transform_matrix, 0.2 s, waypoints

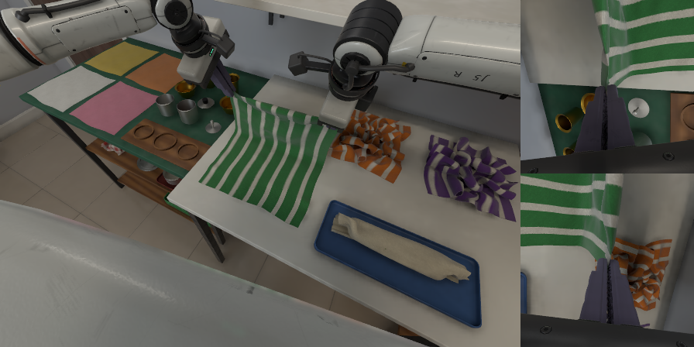R 565 -18 982, 46 -3 -89, 87 -16 46, 3. L 608 263 980, 45 -10 -89, -88 12 -46, 2. Base. Head 18 55. Camera 139 23 1334, 55 18 -82, 31 -95 0
right matrix: 0.154 0.872 0.464 0.565 0.987 -0.159 -0.030 -0.018 0.048 0.463 -0.885 0.982; gripper: 0.003
left matrix: -0.148 -0.879 0.454 0.608 -0.988 0.116 -0.097 0.263 0.033 -0.463 -0.886 0.980; gripper: 0.002
base: 0.000 0.000 0.000
head: 0.316 0.958

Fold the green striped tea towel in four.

right matrix: 0.152 0.871 0.468 0.553 0.985 -0.170 -0.004 -0.011 0.076 0.462 -0.884 0.962; gripper: 0.000
left matrix: -0.157 -0.873 0.461 0.595 -0.987 0.120 -0.109 0.269 0.040 -0.472 -0.881 0.960; gripper: 0.000
head: 0.301 0.962
